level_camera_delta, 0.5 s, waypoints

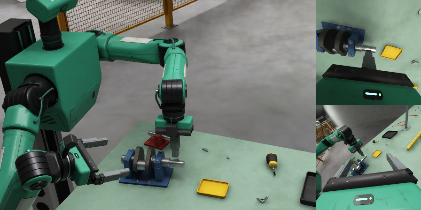R -172 650 920, 79 29 55, 49 24 -84, 110. L -15 811 1146, -3 99 -11, 97 0 -25, 0. Camera 918, -4 48 87, 100 9 0

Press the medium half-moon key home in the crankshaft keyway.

R500500500500500500500 L500516499513500497501
